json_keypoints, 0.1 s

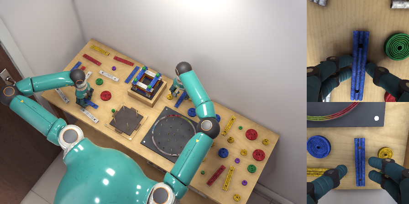R 604 -16 73, 1 1 -100, -5 100 1, 31, tips 0 -25 146, 12 23 147, -12 23 147. L 348 395 16, 0 1 -100, 100 0 0, 19, tips 0 20 145, 12 -16 146, -12 -16 146. Base. Camera -188 -398 1612, 39 27 -88, 54 -84 -2
{"right": {"points": [603.5, -16.5, 193.4, 605.6, -41.2, 73.2, 603.2, 9.9, 73.5], "thumb": [0.0, -24.8, 145.7], "index": [11.5, 23.5, 146.5], "middle": [-11.5, 23.5, 146.5]}, "left": {"points": [347.7, 394.0, 136.5, 367.2, 394.7, 16.5, 328.3, 394.8, 16.5], "thumb": [0.0, 19.9, 145.2], "index": [11.5, -16.0, 146.3], "middle": [-11.5, -16.3, 146.3]}, "base": [0.0, 0.0, 0.000]}

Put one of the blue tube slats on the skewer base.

{"right": {"points": [603.6, -16.4, 193.4, 605.7, -41.5, 73.2, 603.2, 10.2, 73.5], "thumb": [0.0, -25.1, 145.8], "index": [11.5, 24.0, 147.1], "middle": [-11.5, 24.0, 147.1]}, "left": {"points": [347.5, 394.1, 136.9, 358.4, 394.9, 16.8, 334.5, 394.9, 17.0], "thumb": [0.0, 14.7, 144.0], "index": [11.5, -13.2, 145.6], "middle": [-11.5, -13.5, 145.6]}}
